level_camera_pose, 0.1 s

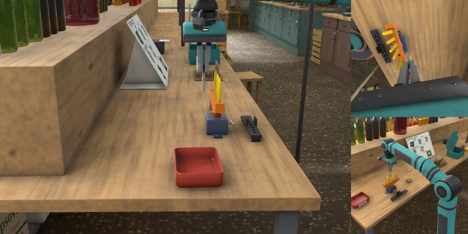R 76 218 1109, 1 100 7, -100 1 0, 5. Camera 1290, 0 31 95, 100 1 0
R519555527501600507400501500005

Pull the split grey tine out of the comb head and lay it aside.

R513561527500597525400500500000
